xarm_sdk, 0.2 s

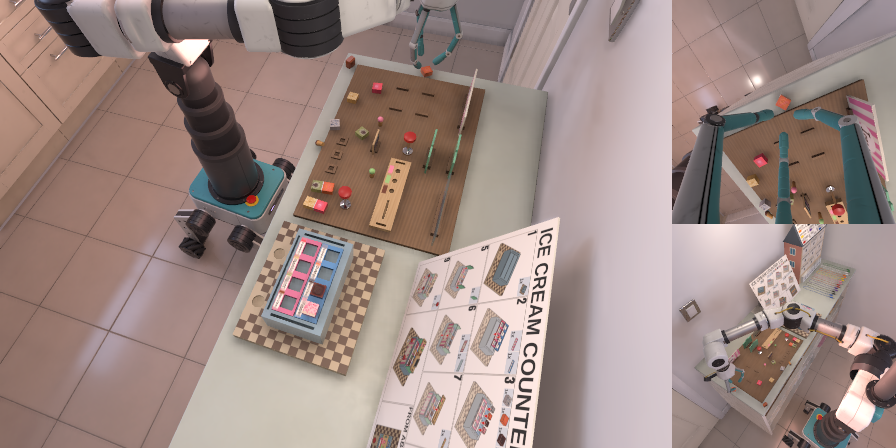R 545 208 921, -1 -1 -100, 65 -76 0, 35, tips 0 -24 199, 20 12 199, -21 12 199. Base. Camera 695 -618 1615, -22 43 -88, 92 39 -4
arm.set_servo_cartesian([544.6, 207.5, 921.1, 179.8, 0.7, 40.3])
arm.set_gripper_position(172)
arm.move_thumb(0.0, -24.4, 199.4)
arm.move_index(20.4, 11.9, 199.3)
arm.move_middle(-21.1, 11.9, 199.0)
base.move(0.0, 0.0, 0.0)

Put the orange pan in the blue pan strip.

arm.set_servo_cartesian([544.4, 232.6, 895.6, 179.8, 0.1, 41.3])
arm.set_gripper_position(173)
arm.move_thumb(0.0, -23.9, 199.4)
arm.move_index(20.5, 11.1, 199.2)
arm.move_middle(-21.1, 12.0, 199.0)
base.move(0.0, -0.2, 0.0)
